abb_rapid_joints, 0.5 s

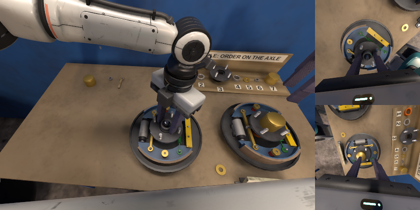R joints 124 79 -104 115 105 -105 -29, 359 -381 237, 0 0 -100, 91 -40 0, 47. L joints 104 0 -102 94 108 -83 38, 342 -49 125, -8 10 -99, -80 -60 0, 45. Torso joints 368. Base. Head -4 54. Camera 143 -6 507, 58 -4 -81, -7 -100 0
T_ROB_R: MoveAbsJ [124.3,78.7,-103.9,115.2,104.6,-105.0,-28.6], vmax, fine, tool0;
T_ROB_R: g_MoveTo 46.8;
T_ROB_L: MoveAbsJ [103.8,-0.4,-101.8,94.4,107.7,-83.1,37.8], vmax, fine, tool0;
T_ROB_L: g_MoveTo 44.9;
Set_torso [367.9];
Set_base [0.0,0.0,0.0];
Set_head [-4.2,54.3];

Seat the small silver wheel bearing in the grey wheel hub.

T_ROB_L: MoveAbsJ [104.5,-0.2,-100.9,94.5,108.4,-83.9,37.7], vmax, fine, tool0;
T_ROB_L: g_MoveTo 43.9;
Set_base [0.0,0.1,0.0];
